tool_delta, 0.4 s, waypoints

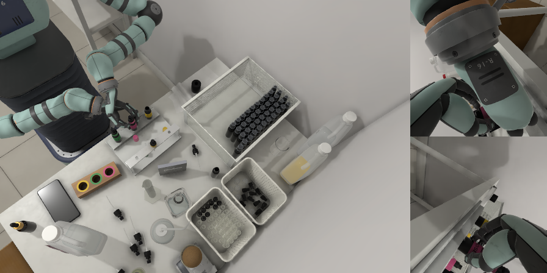R -179 882 408, 66 31 -68, 72 0 69, 17, tips 12 23 104, 20 52 106, 4 53 105. L -182 841 405, 74 61 -27, 34 0 94, 28, tips 13 -19 105, 20 -60 106, 5 -59 105. Base. Camera 928, 9 92 38, 100 -9 0

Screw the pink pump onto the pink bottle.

R500500500500500500485t504531487i497483493m500486493 L499500502500500500484t500493500i500511500m500509501 B500500500
